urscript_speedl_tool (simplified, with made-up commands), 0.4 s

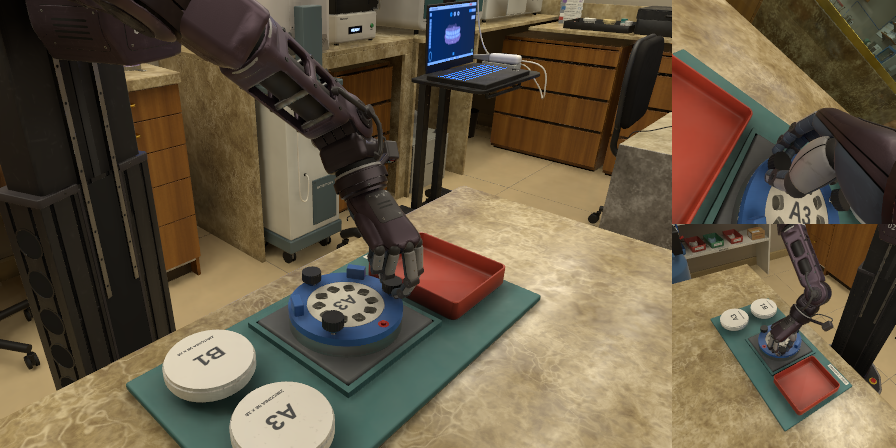R 70 361 557, -2 100 1, 60 2 -80, 17, tips 14 24 104, 20 53 105, 5 55 105, -8 33 49, -18 33 44. Base. Camera 427, 0 45 89, 100 0 0

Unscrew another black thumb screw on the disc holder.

speedl(in_tool([-0.003, 0.000, 0.000, 0.00, -0.02, -1.93]), a=5)
rq_move(251)
set_thumb([0.006, 0.042, -0.023])
set_index([-0.004, -0.021, -0.008])
set_middle([-0.001, -0.020, -0.010])
set_ring([-0.002, 0.004, -0.002])
set_little([0.000, 0.000, 0.000])
set_base([0.000, 0.000, 0.000])
